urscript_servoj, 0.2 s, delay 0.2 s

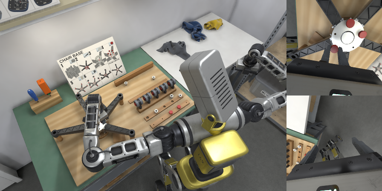R joints 134 89 -109 122 -75 111 -110, 300 -380 257, 0 0 -100, -57 -82 0, 110. L joints 62 94 -61 107 92 -91 126, 336 472 154, 0 0 -100, 93 38 0, 24. Torso joints 374. Base. Camera -231 401 1124, 55 -18 -81, -31 -95 -1
servoj([2.3392, 1.5563, -1.8995, 2.1290, -1.3154, 1.9342, -1.9118]) # right
rq_move(0) # right
servoj([1.0882, 1.6404, -1.0637, 1.8697, 1.6099, -1.5861, 2.1960]) # left
rq_move(200) # left
set_torso([0.374])
set_base([0.000, 0.000, 0.0000])

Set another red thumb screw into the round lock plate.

servoj([1.1947, 1.7057, -1.2189, 1.8370, 1.6162, -1.5373, 2.5013]) # left
rq_move(210) # left
set_base([0.000, 0.000, -0.0001])
